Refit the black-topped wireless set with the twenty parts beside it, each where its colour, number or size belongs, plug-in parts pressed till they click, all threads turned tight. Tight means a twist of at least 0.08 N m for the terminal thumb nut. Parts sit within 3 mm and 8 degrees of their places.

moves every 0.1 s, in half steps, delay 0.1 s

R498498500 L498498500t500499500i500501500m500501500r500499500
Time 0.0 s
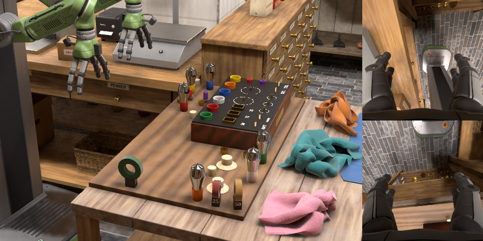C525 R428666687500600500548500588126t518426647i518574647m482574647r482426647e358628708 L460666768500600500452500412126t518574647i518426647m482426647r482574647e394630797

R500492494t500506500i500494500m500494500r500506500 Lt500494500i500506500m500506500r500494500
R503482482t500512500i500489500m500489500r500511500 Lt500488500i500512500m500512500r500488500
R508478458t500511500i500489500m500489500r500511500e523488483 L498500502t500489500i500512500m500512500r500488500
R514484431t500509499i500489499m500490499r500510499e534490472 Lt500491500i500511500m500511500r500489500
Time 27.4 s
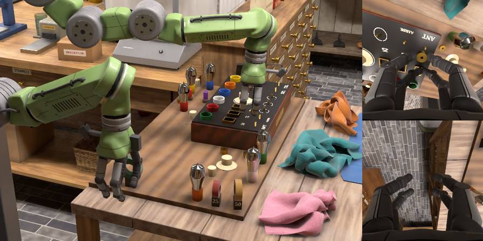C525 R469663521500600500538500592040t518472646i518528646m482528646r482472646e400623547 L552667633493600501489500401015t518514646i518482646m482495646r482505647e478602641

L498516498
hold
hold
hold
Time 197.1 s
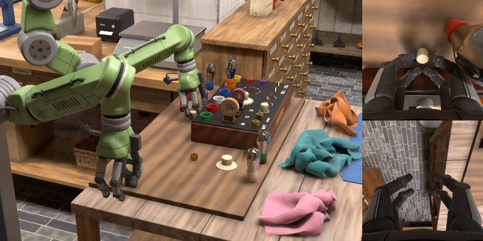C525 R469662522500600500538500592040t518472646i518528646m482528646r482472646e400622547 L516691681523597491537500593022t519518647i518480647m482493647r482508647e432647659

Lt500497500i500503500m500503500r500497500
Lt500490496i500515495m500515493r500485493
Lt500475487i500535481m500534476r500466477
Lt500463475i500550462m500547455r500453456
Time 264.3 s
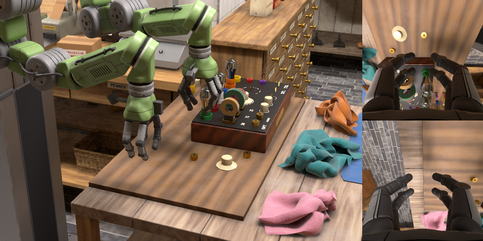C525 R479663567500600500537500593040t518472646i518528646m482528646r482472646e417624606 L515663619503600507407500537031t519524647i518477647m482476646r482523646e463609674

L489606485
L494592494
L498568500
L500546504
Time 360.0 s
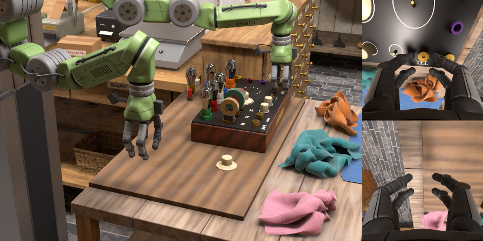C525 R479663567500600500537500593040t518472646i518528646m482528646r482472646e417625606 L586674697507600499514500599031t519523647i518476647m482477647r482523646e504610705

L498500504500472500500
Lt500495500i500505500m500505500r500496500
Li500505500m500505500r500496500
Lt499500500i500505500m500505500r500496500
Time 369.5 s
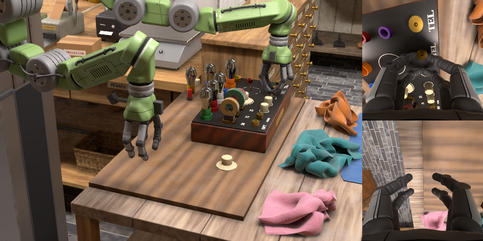C525 R479663567500600500537500593040t518472646i518528646m482528646r482472646e418625606 L579675693496600494585500447017t518515645i518482648m482493646r482507646e504615705

Lt501509501i500496499m500487500r500513500
Lt501513501i500495499m500485501r500514501
Lt501510502i500494500m500487501r500512501
Lt500503501i500497500
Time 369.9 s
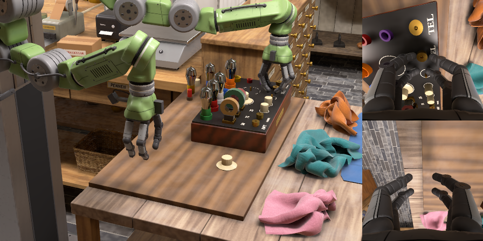C525 R479663567500600500537500593040t518472646i518528646m482528646r482472646e417625606 L579674694497600494585500448031t519525646i518478646m482481646r482519646e504615705

L496492500t500497500i500499500m500497500r500503500
L498482502t500496500i500501500
L499468510502496498500
L503458522504490498500
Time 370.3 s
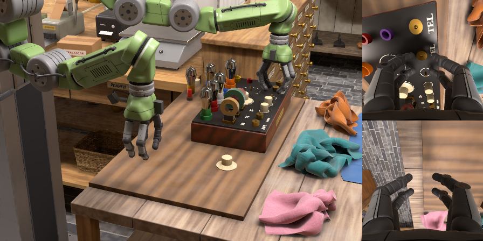C525 R479663567500600500537500593040t518472646i518528646m482528646r482472646e417625606 L579672694497600494585500448032t519524646i518476646m482477646r482523646e504614705

L504460530506488496500t500504500i500496500m500495500r500505500
L506466532508488496500
L504482528506488496500t500504500
L503500518504492498500
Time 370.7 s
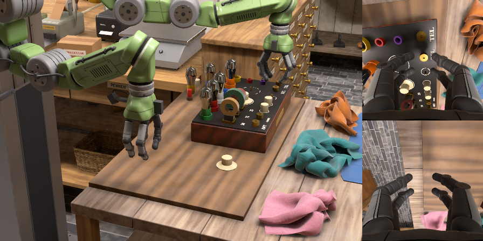C525 R479663567500600500537500593040t518472646i518528646m482528646r482472646e417625606 L581665700499600499589500455037t519527646i518473646m482473646r482527646e505611707

L500512508
L498508502
hold
hold
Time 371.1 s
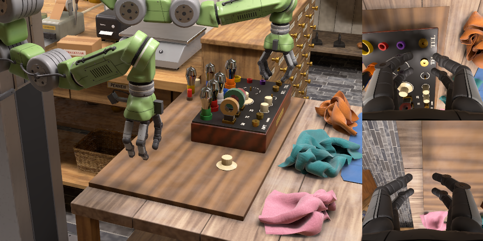C525 R479663567500600500537500593040t518472646i518528646m482528646r482472646e417625606 L582667702500600500590500457039t519528646i518472646m482472646r482528646e505612707

hold
R498494500 L496492500
R498484500e502480500 L496482500e502492498
R498474500e502470500 L496474500e502480498
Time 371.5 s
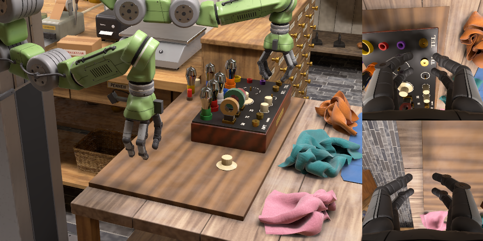C525 R479662567500600500537500593040t518472646i518528646m482528646r482472646e417625606 L581666702500600500590500457039t519528646i518472646m482472646r482528646e505612707

R496474500e502474500 L498474500e502476498
Re502488498 L496486500e502484498
hold
hold
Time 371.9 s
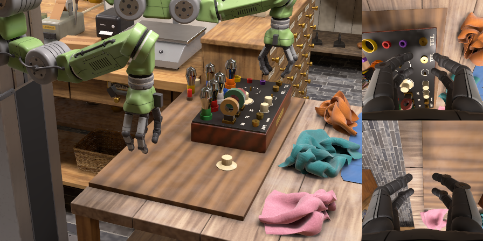C525 R479658567500600500537500593040t518472646i518528646m482528646r482472646e417620606 L581662702500600500590500457039t519528646i518472646m482472646r482528646e505609707

hold
hold
R498498502 B500499500
B500492500
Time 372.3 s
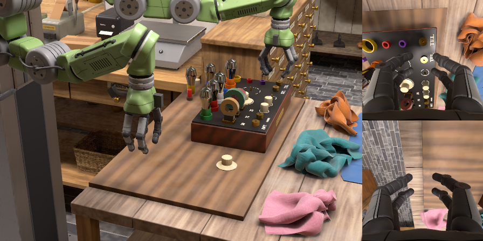C525 R479658567500600500537500593040t518472646i518528646m482528646r482472646e417620606 L582662702500600500590500457039t519528646i518472646m482472646r482528646e505609707

B500479500
B501463501
B501451501
B501445501
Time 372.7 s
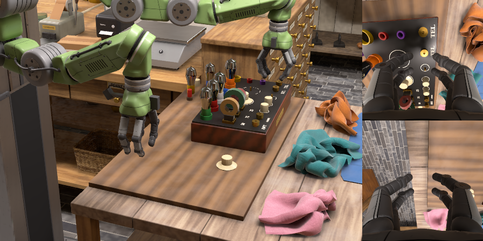C525 R475658556500600499537501593040t518472646i518528646m482528646r482472646e413620594 L577663691500600499590500457039t519528646i518472646m482472646r482528646e500609695

B500446500
B501452500
B501463500
B501477501
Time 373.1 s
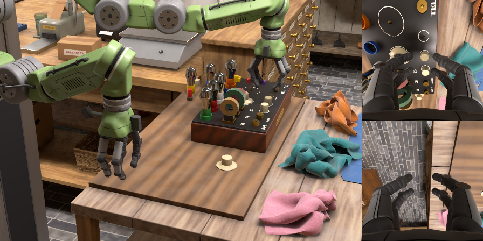C525 R467659534500600501537499593040t518472646i518528646m482528646r482472646e405620575 L569662669500600500590500457039t519528646i518472646m482472646r482528646e493609676

hold
hold
hold
hold
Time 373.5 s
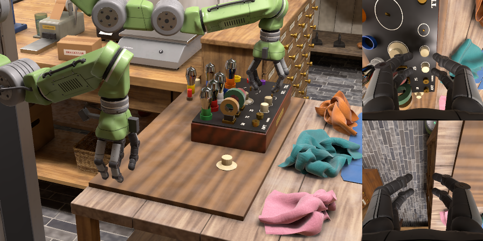C525 R467658535500600500537500593040t518472646i518528646m482528646r482472646e405620573 L569663670500600500591500458039t519528646i518472646m482472646r482528646e492609675

hold
hold
B500500500
hold
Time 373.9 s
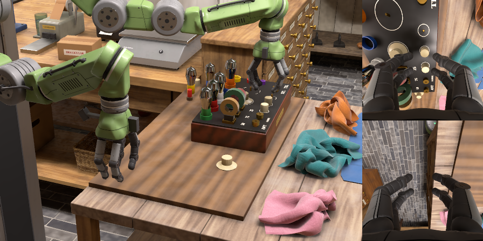C525 R467658534500600500537500593040t518472646i518528646m482528646r482472646e405620573 L569662669500600500590500457039t519528646i518472646m482472646r482528646e492609674

hold
hold
hold
L494480506500496500500t500497500i500503500m500504500r500497500
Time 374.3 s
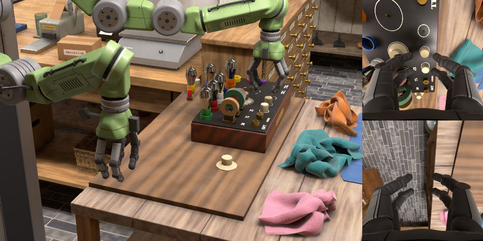C525 R467658535500600500537500593040t518472646i518528646m482528646r482472646e405620573 L569662670500600500591500457039t519528646i518472646m482472646r482528646e492609675

L491462516498488500500t500496500i500504500m500505500r500496500
L486450541496470500500t500496500i500504500r500496500
L476450567494452502500t500499500i500501500m500501500r500499500
L461452592492432502500t500495499i500507498m500507498r500493498
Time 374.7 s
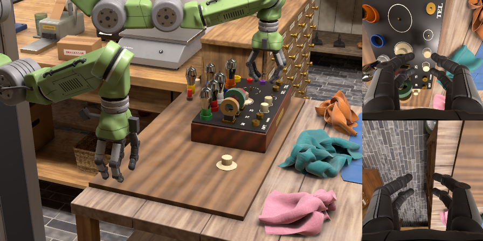C525 R467658534500600500537500593040t518472646i518528646m482528646r482472646e405620573 L567655675500600498596499471032t519524646i518476646m482476646r482524646e491606677

L448458605490418501500t500498500i500501500m500502500r500499500
L434466606488410501500t500496499i500506499m500507499r500494499
L422472598488408499500t500490497i500515496m500515495r500485496
L415478585488410497500t500499500i500501500m500502500r500498500
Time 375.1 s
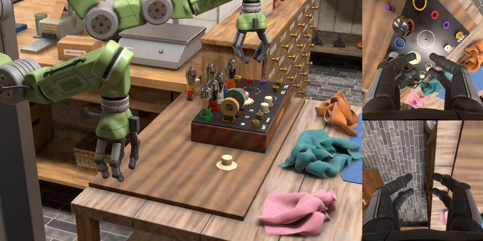C525 R467658535500600500537500593040t518472646i518528646m482528646r482472646e405620573 L555647698505599490593499537019t519518645i518483645m482484645r482517645e478604690

L412482571490416495500t500504502i500495502m500494502r500505502
L417496555492426496500r500509503
Re502498498 L425514542494438498500t500503501e430540504
Re502496500 L434544532496450498500e440566498
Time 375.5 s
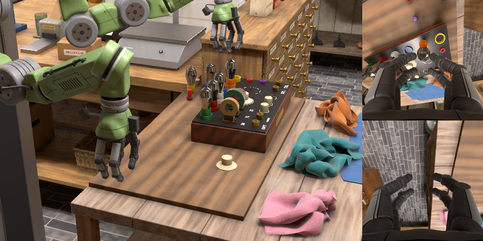C525 R467658534500600500537500593040t518472646i518528646m482528646r482472646e405620573 L538646710515598489561499579027t519522647i518479647m482479647r482521646e460610693

Re500496500 L442570525496458498500e442576495
L455594517496468498500
L465608512498476500500
L478602507500486500500
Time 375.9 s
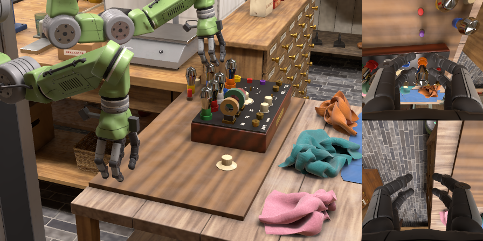C525 R467658534500600500537500593040t518472646i518528646m482528646r482472646e405619573 L529663715519598491540501592027t519522647i518478647m482479647r482522647e449625692

L488586503
L494564502500498498500
L496544500
L498520500
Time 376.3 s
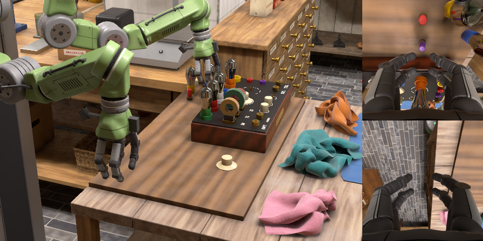C525 R467658534500600500537500593040t518472646i518528646m482528646r482472646e405619573 L528678715520598492537500593027t519522647i518478647m482479647r482522647e446632691

L498506498502500500500
hold
hold
hold
